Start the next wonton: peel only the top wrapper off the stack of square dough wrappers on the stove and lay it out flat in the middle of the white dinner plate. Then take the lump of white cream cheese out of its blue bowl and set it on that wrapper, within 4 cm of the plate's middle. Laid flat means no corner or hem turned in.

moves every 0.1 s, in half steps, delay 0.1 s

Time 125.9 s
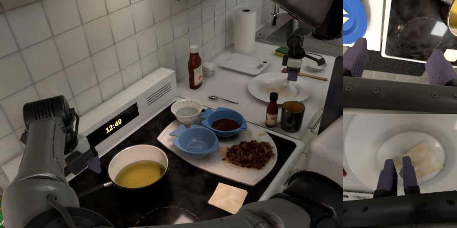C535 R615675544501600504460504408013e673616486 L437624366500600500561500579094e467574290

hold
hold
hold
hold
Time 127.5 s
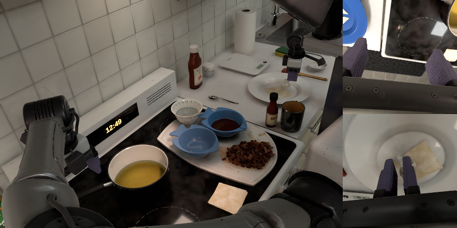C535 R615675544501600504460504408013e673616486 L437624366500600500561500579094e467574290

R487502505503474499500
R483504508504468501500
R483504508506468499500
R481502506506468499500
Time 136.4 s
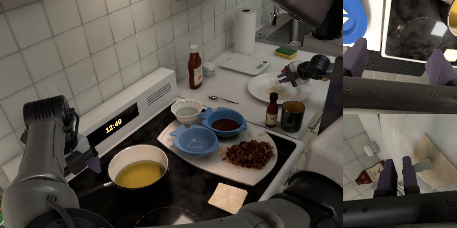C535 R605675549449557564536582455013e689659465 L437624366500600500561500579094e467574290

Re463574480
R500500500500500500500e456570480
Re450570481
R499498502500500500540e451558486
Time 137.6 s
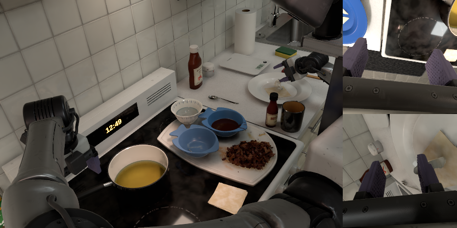C535 R602669552449558564536582455062e673675464 L437624366500600500561500579094e467574290

R493486507
R494486505
R498490503503500502500
R503496499507502507500
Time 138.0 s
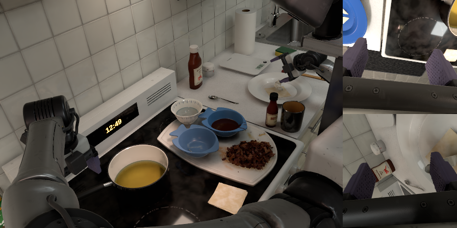C535 R601666553449557564536582455094e672674466 L437624366500600500561500579094e467574290

R506498495514504512500
R507496493517508514500
R507494493520510514500
R507492493520510514500
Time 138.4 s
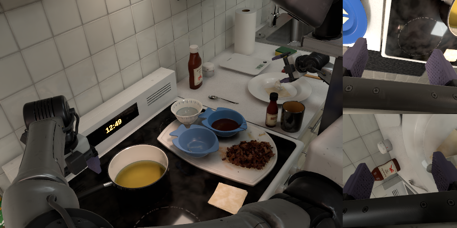C535 R602666552447548570529587461094e673678462 L437624366500600500561500579094e467574290

R507494490520510514500
R508496491520510514500
R506496492521510515500
R506496492523510513500
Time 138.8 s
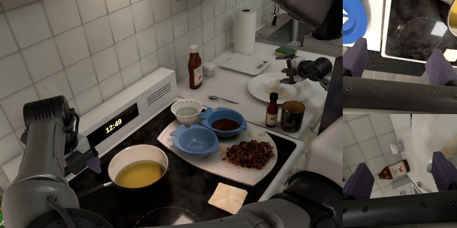C535 R604664550449531580517595474094e670688453 L437624366500600500561500579094e467574290

R507496490521510512500
R507498490521510512500e475534461
R506496492521510512500e468534461
R504498491519510511500e460536463
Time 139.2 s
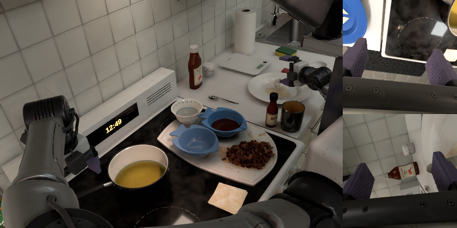C535 R605664548453514587506599488094e664695445 L437624366500600500561500579094e467574290

Re470524477
R501500498
hold
hold
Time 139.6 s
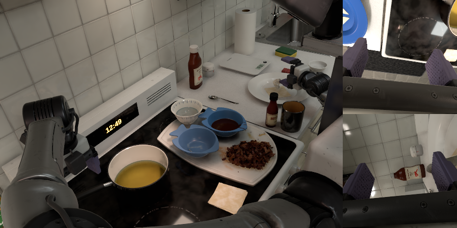C535 R606663547455506589502600495094e661698442 L437624366500600500561500579094e467574290

hold
R496502502493500495500
R497504505484500491500
R496504509476500489500
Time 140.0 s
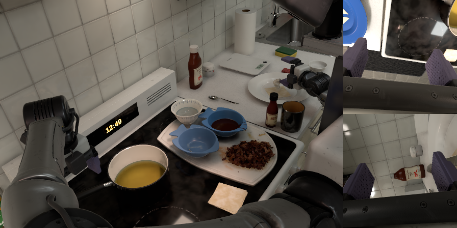C535 R605664548456510589504600492094e661697444 L437624366500600500561500579094e467574290

R496506509471500485500
R494506508470500484500
R494506508470500484500e510468546
R495508507471500485500
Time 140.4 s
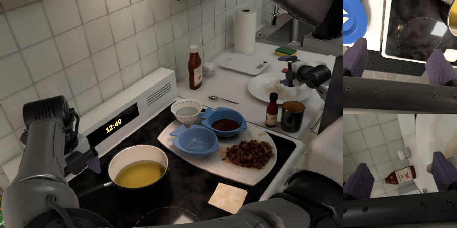C535 R604665549458531585514595472094e661692452 L437624366500600500561500579094e467574290

R497506508473500486500
R497508505476498489500
R497506505481500492500
R499504502489500495500
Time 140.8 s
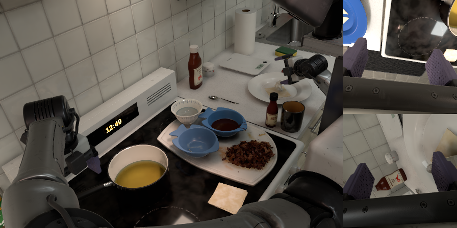C535 R604666551461550577523587456094e662687459 L437624366500600500561500579094e467574290

hold
hold
hold
R498504503492500497500
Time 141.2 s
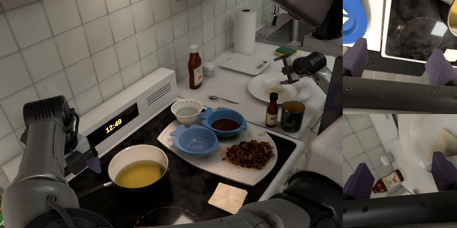C535 R604667551462553576524585453094e661686460 L437624366500600500561500579094e467574290

R497508505484500491500
R496508509481500489500
R497508508482500490500
R495508507489500495500
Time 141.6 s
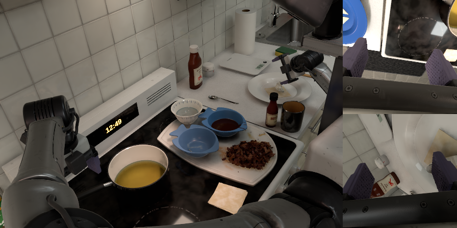C535 R603668552466564569529577443094e660682465 L437624366500600500561500579094e467574290

R495506507
R494506508
R496506509
R496506509
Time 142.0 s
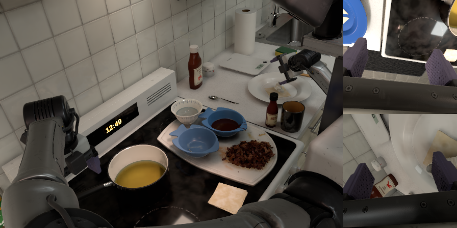C535 R602670554466565568529576442094e659682466 L437624366500600500561500579094e467574290

R496504509
R497502505
hold
hold
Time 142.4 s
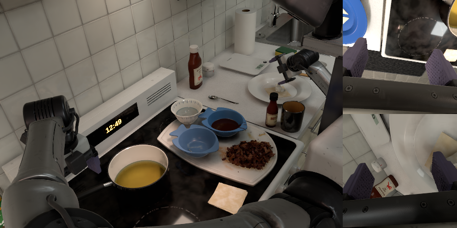C535 R601670555466565568529576442094e658682466 L437624366500600500561500579094e467574290

hold
R501498498
R501494498
R502490497
R502488497
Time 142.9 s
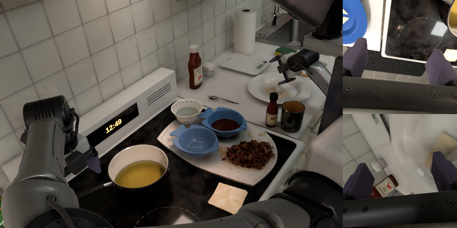C535 R602670555466565568529576442094e658681466 L437624366500600500561500579094e467574290

R502492497
hold
hold
hold
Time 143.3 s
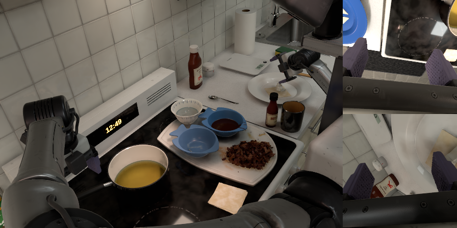C535 R602668554466565568529576442094e658681467 L437624366500600500561500579094e467574290

R501496498
R502490497
R503486495
R502486494
R501492496
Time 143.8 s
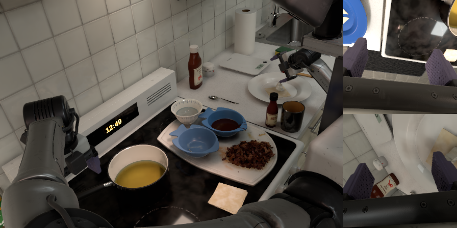C535 R602666554466565568529576442094e659681467 L437624366500600500561500579094e467574290

hold
R500500500
hold
hold
